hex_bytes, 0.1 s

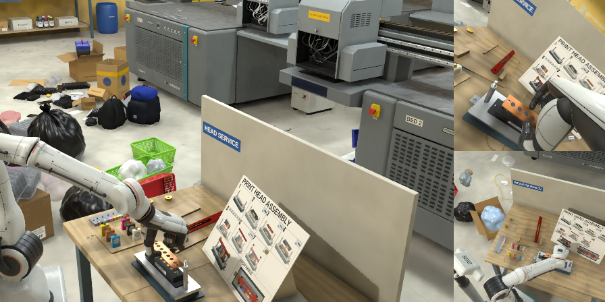R -163 965 1442, 0 100 0, 81 0 59, 18, tips 24 39 155, 25 92 158, 9 64 89, -14 61 80, -31 59 73. Base. Camera 1055, 1 39 92, 100 -3 0

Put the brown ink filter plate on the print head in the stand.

7FF810807800800800FAC800800800800800800800800800800800800800800800800800800
